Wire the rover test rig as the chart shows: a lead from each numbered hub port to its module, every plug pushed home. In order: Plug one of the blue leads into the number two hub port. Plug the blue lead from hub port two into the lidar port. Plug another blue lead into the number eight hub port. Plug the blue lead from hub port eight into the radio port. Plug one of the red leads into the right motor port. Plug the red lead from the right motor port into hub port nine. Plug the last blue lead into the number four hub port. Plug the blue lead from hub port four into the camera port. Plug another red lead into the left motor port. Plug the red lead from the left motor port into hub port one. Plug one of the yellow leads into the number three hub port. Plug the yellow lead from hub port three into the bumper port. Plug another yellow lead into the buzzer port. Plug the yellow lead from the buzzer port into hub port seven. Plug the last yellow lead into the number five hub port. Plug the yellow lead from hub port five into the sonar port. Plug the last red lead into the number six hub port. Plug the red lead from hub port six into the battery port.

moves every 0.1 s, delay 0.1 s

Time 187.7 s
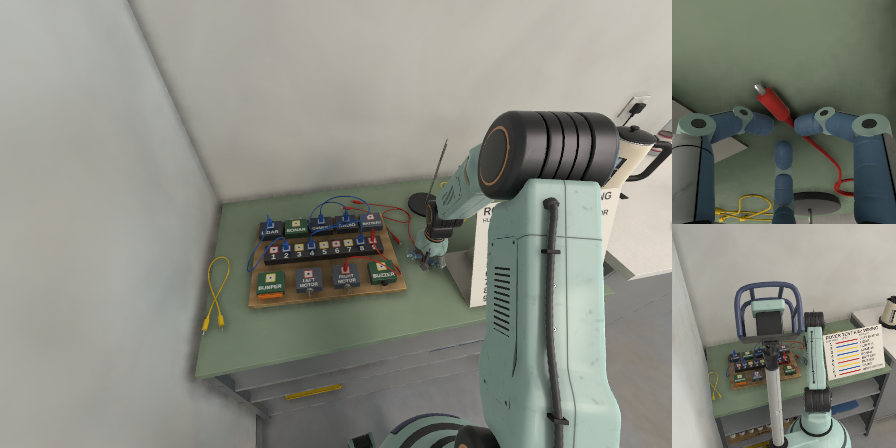C547 R574674374510598519443490582023t500481632i517510633m483509633e559541313

hold
hold
hold
hold
R500483500
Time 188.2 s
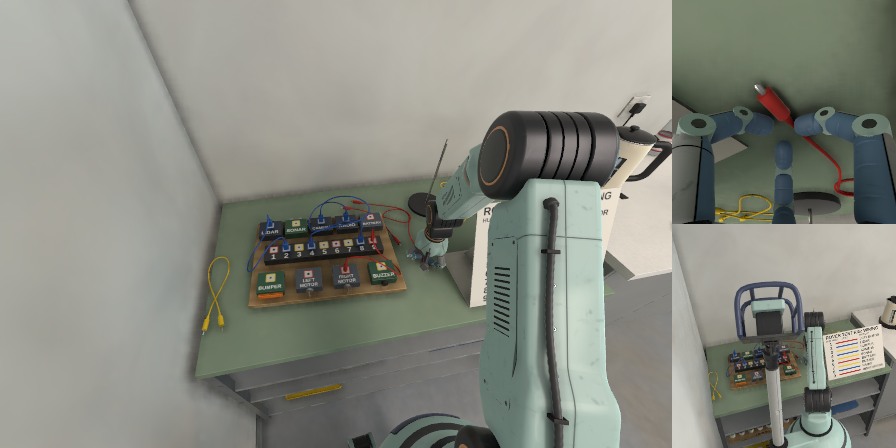C547 R574674374510598519443490582023t500481632i517510633m483509633e559541313

R500468501498501500500
R499475503490506500500
R498489506482512500500
R498496509478515499500
R498497508477516498500
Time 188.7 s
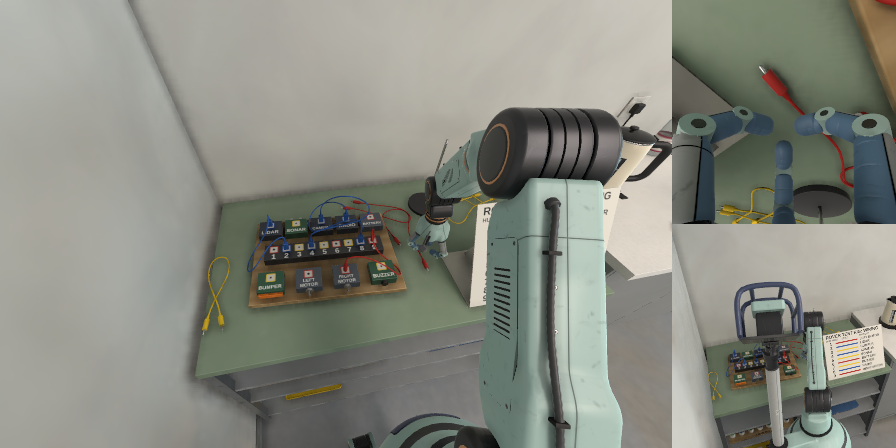C547 R573663375511599494456510589023t500481632i516510633m483509633e558543315

R497497506477517497500
R496496505477517496500
R496496504477517496500
R497497502479516496500
R499499501487509498500
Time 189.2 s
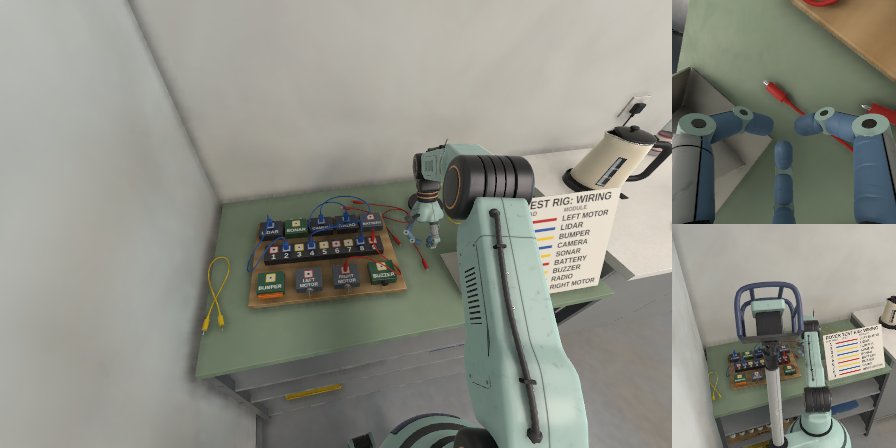C547 R571661377509588454484547587023t500481632i516510633m483509633e558563327

R500501500
R500501499499501500500
hold
hold
hold
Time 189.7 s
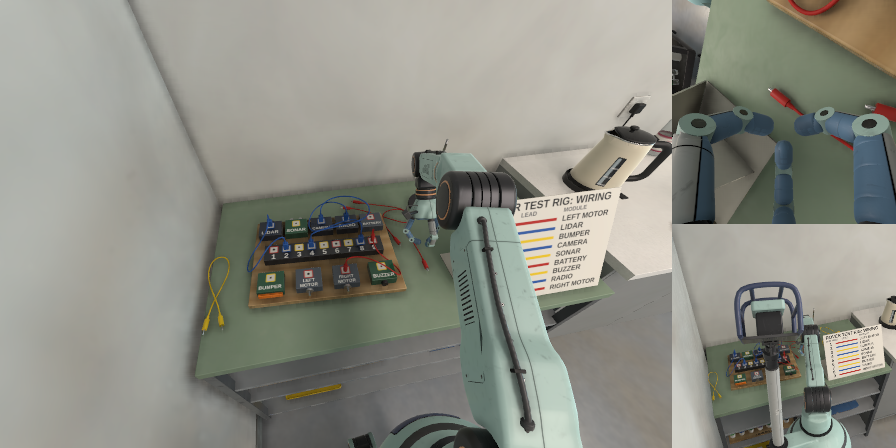C547 R571661376507584447489554584023t500481632i516510633m483509633e559573330

hold
hold
R501501501
hold
R500500500
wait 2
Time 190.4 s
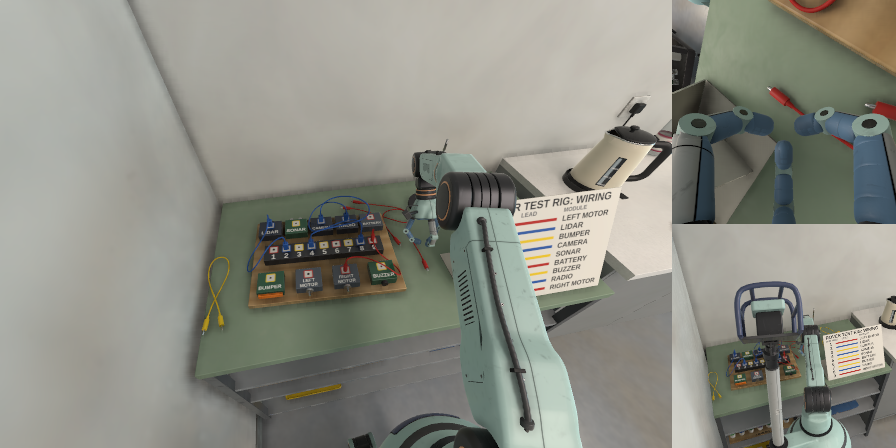C547 R571661377507585447489553584023t500481632i516510633m483509633e559573330

R500509493501499500500
R500517486501498500500
R500519484500497500500
R500519485500497500500
R500517489
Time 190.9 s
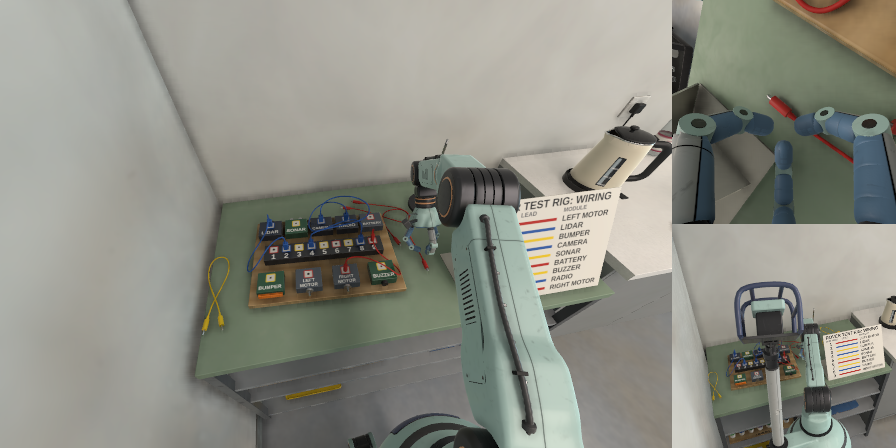C547 R571667372508585448487553584023t500481632i516510633m483509633e558570329

R501513495
R501510498
R500507500
R500504500
hold
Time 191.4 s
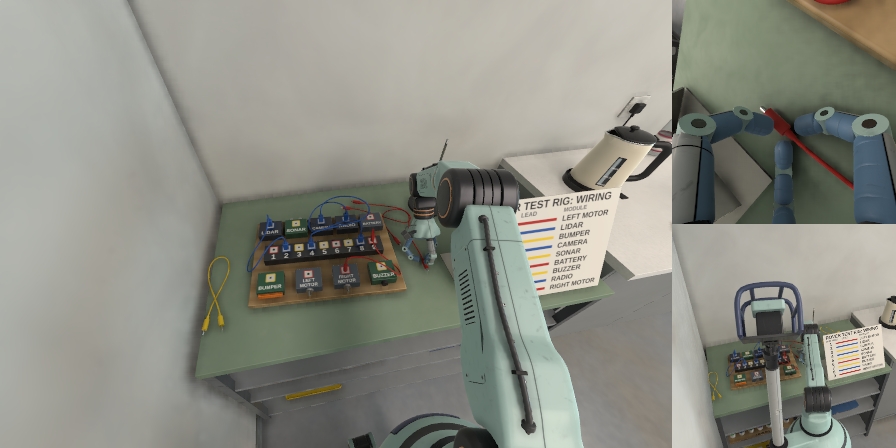C547 R571673369509585448486553584023t500481632i516510632m483509633e558571330

hold
R500502500t500505500i496498500m505498500
R500503500
Rt500505500m505498500
Rt500499500i496499501m505498500
Ri496498501m505498500
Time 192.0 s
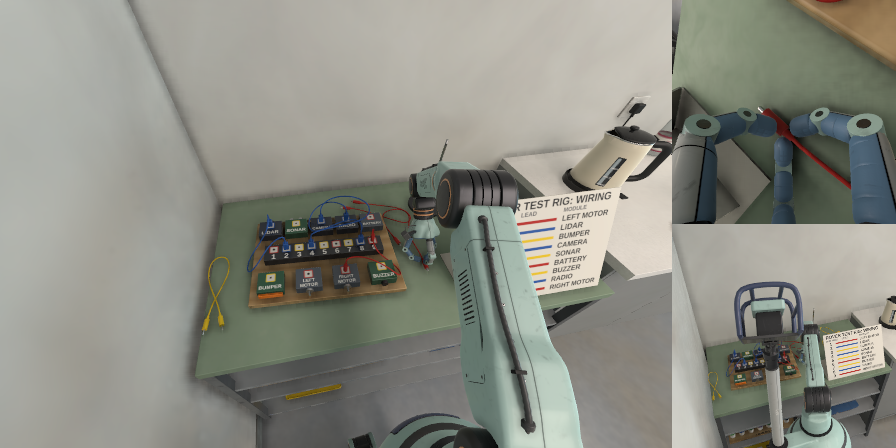C547 R571674369509585448486553584015t500484632i513507632m488507633e559572330

Rm505498500
Ri495498500m500501500
Ri495498500
Rt500503499i496499497m504498497
R500501499t500504498i496499496m506497496
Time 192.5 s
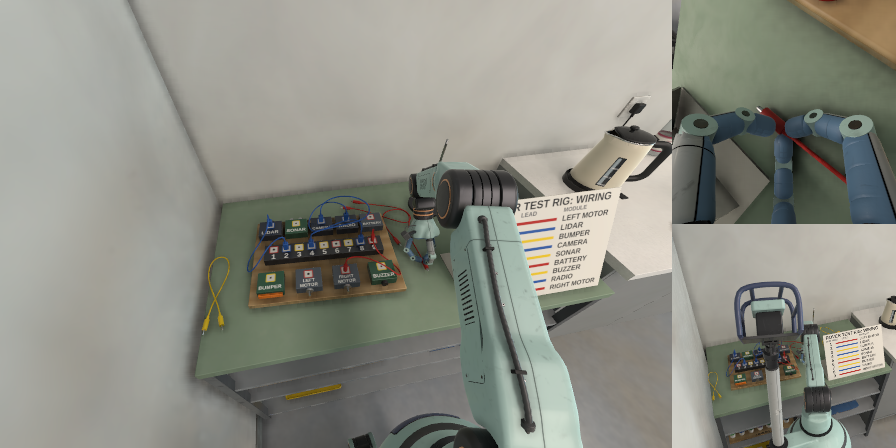C547 R571674369509585448486553584010t500482632i509504634m490505633e559572330

R501498499i495499496
R500493499t500503499
R500488500t500502500i495498497m506497497
R500484500t500502500i494498496m507497496
R500475500t500503499i493498495m508497495
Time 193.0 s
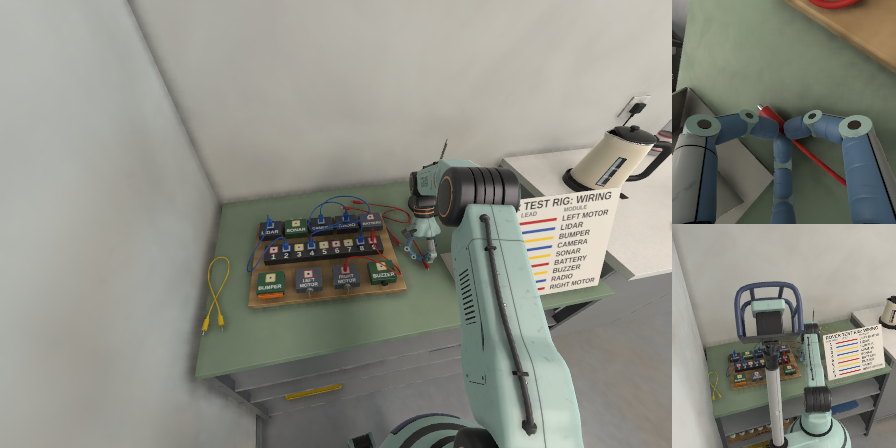C547 R571671369509585448486553584007t500486631i509504632m491504632e558570329

R500468500t500503499i492497495m509496495
R500479499i491497494m509496494
Rt500503499
Rm509496494
hold
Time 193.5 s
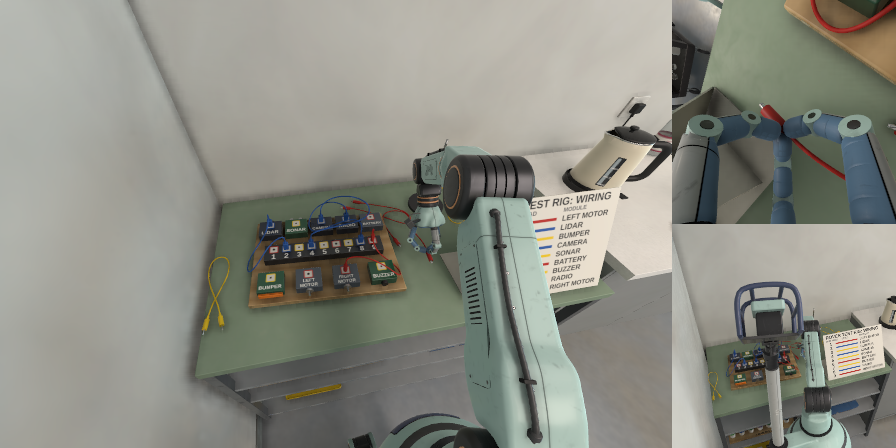C547 R571661369509585448486553584005t500488630i509503633m492503633e558563327

Rt500501500i490497494m510497494
hold
Rt500501500
Rt500498506
Rt500499505i492498495m507498495
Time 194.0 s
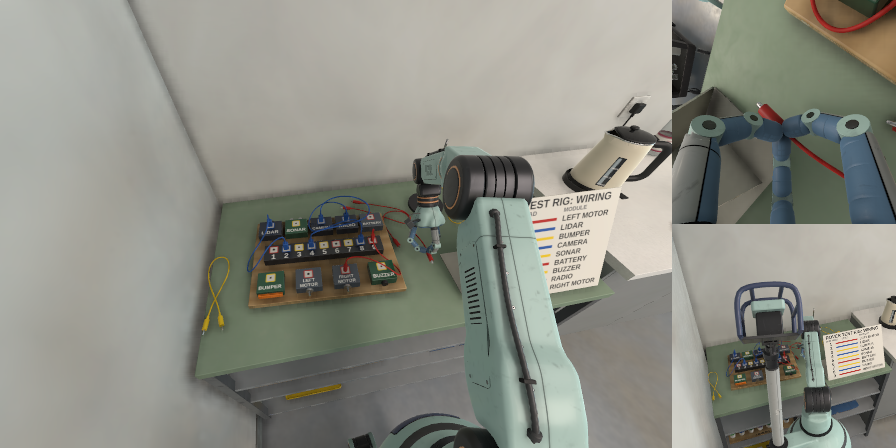C547 R571661369509585448486553584003t500490630i509502633m492502633e558563327

Rt500500505
Rt500498506
Rt500496506
Rt500493506
hold
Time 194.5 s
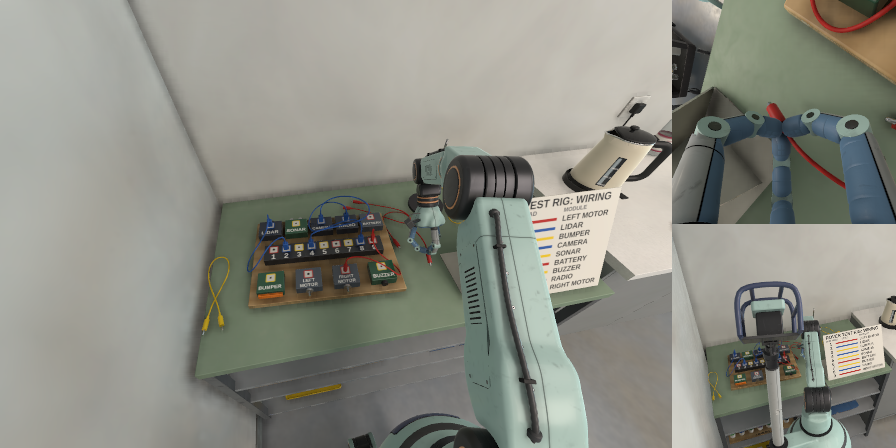C547 R571661369509585448486553584003t500490636i509502633m492501634e558563327

hold
hold
Rt500502498
Rt500502498
Rt500503498
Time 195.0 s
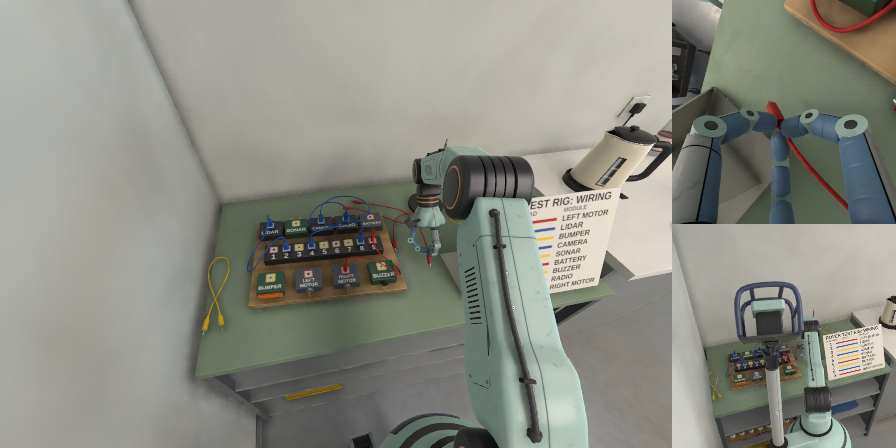C547 R571661369509585448486553584006t500484639i508501633m492501633e558563327

Rt500502498
R500497501501501499500
R501476506504506496500
R501451512508512492500
R501438514511515491500
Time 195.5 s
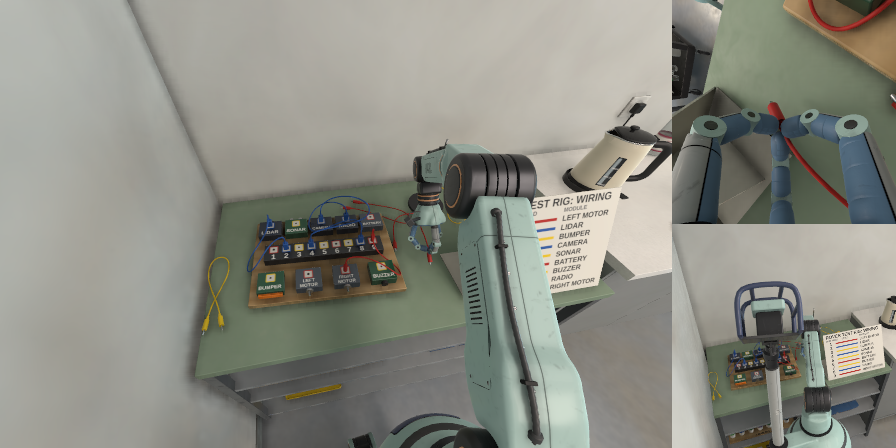C547 R572653371509587451493550587005t500486637i508501633m492501633e558557323

R501436512511515491500
R500436508510515490500
R499437504510514491500
R497437497509514492500
R496437491508514492500
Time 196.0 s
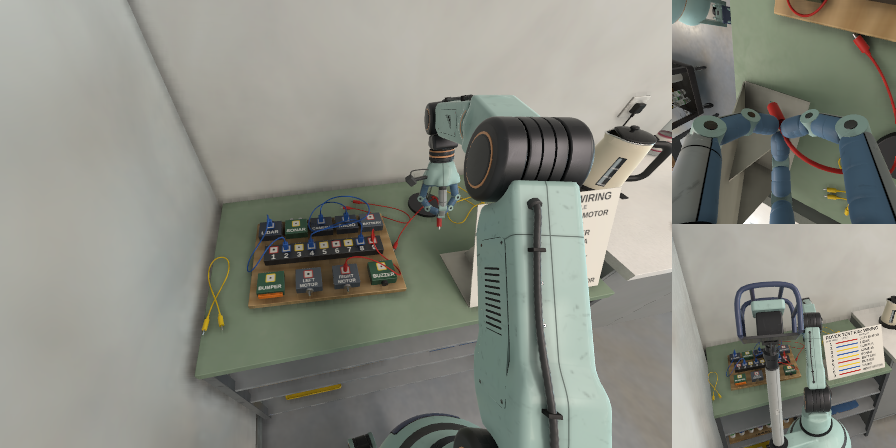C547 R572618376513593467526529592005t500486637i508501633m492501633e556538311

R494440484507513493500
R491440479507513494500
R490442475506512495500
R490443473506512495500
R491445470506513495500
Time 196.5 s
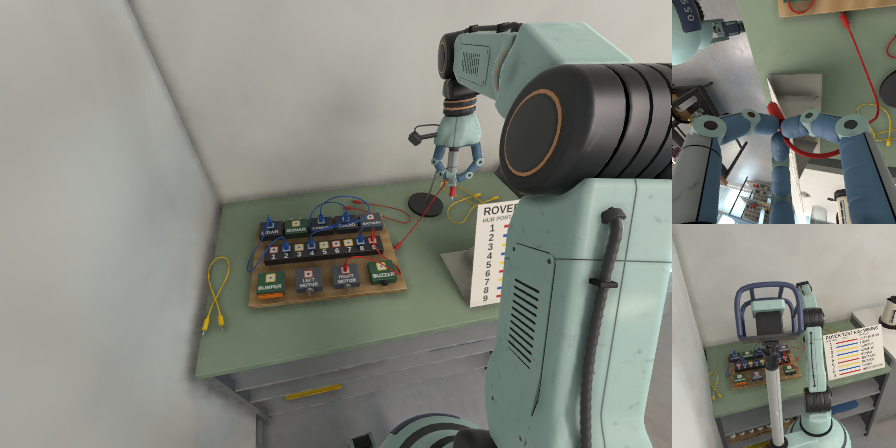C547 R568588367517595475548514586005t500486637i508501633m492501633e553524296

R490446467507513495500
R489450464507514495500
R489456460507517494500
R492489464506519493500
R495525471505520492500
